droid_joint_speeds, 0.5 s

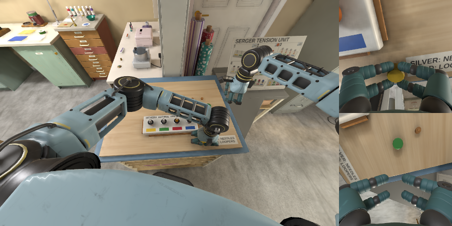R joints 93 32 -99 75 94 -83 38, 563 -174 115, 0 0 -100, 100 8 0, 22, tips 19 -19 109, 19 19 109, -19 19 109, -19 -19 109. L joints 74 1 -98 92 -107 83 13, 346 -88 14, 0 0 -100, 16 -99 0, 5, tips 19 11 107, 19 -10 107, -19 -10 108, -19 10 107. Torso joints 723. Base. Head 15 57. Camera 122 17 560, 53 15 -84, 26 -96 0

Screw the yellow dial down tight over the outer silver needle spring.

[-0.08, -0.20, 0.00, 0.04, -0.06, 0.06, -0.70, 0.80, 0.000, 0.000, 0.000, 0.000, 0.000, 0.000, 0.000, 0.000, 0.000, 0.000, 0.000, 0.000, 0.05, 0.46, 0.17, 0.49, 0.05, 0.17, 1.04, 1.00, 0.000, 0.000, 0.000, 0.000, 0.000, 0.000, 0.000, 0.000, 0.000, 0.000, 0.000, 0.000, 0.004, 0.000, 0.000, 0.000, 0.00, 0.00]
